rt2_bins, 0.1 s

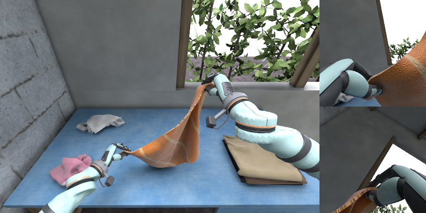R 554 -148 1268, 83 29 -48, 50 -2 86, 0, tips 14 37 103, 17 46 105, 1 45 105. L 524 132 984, 50 -66 -56, -81 -14 -56, 0, tips 13 -32 105, 18 -42 105, 2 -44 107. Base. Head 0 32. Camera 104 0 1490, 83 0 -56, 0 -100 0

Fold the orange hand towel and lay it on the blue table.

0 127 124 123 129 130 129 255 128 128 128 128 128 128 128 128 128 129 135 133 134 122 131 255 128 128 128 128 128 128 128 128 128 128 128 128 128 128
